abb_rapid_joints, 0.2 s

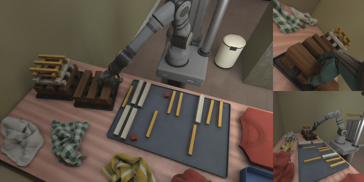R joints 9 21 -27 108 -34 30 72, 420 -307 81, 0 0 -100, 22 -98 0, 51, tips 13 7 105, 18 71 106, 3 71 105. Torso joints 536. Base. Camera 904 56 790, -56 -23 -80, -34 94 -3
MoveAbsJ [9.3,21.3,-26.5,108.4,-33.7,29.6,71.7], vmax, fine, tool0;
g_MoveTo 51.3;
Set_thumb [13.0,7.4,104.7];
Set_index [17.9,71.2,105.6];
Set_middle [3.0,71.4,105.5];
Set_torso [535.6];
Set_base [0.0,0.0,0.0];

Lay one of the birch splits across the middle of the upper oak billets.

MoveAbsJ [9.5,21.1,-26.4,108.0,-33.4,30.0,71.3], vmax, fine, tool0;
g_MoveTo 53.0;
Set_thumb [13.0,6.1,104.6];
Set_index [17.8,72.1,105.6];
Set_middle [3.0,72.3,105.5];
Set_base [-0.1,-0.1,0.0];
